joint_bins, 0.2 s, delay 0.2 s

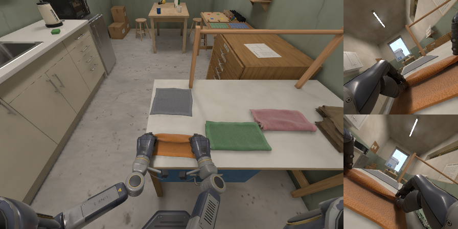R joints -106 48 139 104 77 -40 -112, 467 -98 833, 72 15 -68, 69 0 72, 0, tips 16 35 124, 22 49 125, 4 46 125, -13 47 122, -27 49 109. L joints 84 32 -139 102 -72 -48 107, 474 86 832, 72 -15 -68, -69 0 -73, 0, tips 16 -36 124, 21 -50 126, 3 -49 127, -13 -47 121, -27 -49 109. Torso joints 560. Base. Head 0 48. Camera 110 1 1419, 67 0 -74, 0 -100 0

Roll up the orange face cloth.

132 133 132 130 124 122 126 0 128 128 128 128 128 128 128 128 128 128 128 128 128 128 128 129 129 125 130 129 126 128 0 128 128 128 128 128 128 128 128 128 128 128 128 128 128 128 128 128 128 128 128 128
